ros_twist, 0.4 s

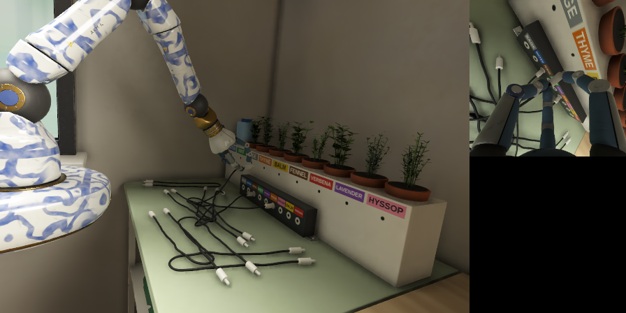R 628 111 136, 66 1 -75, 39 -86 33, 20, tips 0 -8 146, 31 18 147, -9 5 146. Base. Camera 214 -677 321, 44 88 -17, 90 -43 8

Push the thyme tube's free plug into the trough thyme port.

twist: {linear: {x: 0.068, y: 0.012, z: -0.003}, angular: {x: 0.01, y: 0.01, z: 0.05}}
gripper: {position: 0.004}
thumb: {thumb_x: 0.000, thumb_y: 0.000, thumb_z: 0.000}
index: {index_x: 0.000, index_y: 0.000, index_z: 0.000}
middle: {middle_x: 0.000, middle_y: 0.000, middle_z: 0.000}
cmd_vel: {linear: {x: 0.000, y: 0.000}, angular: {z: 0.000}}
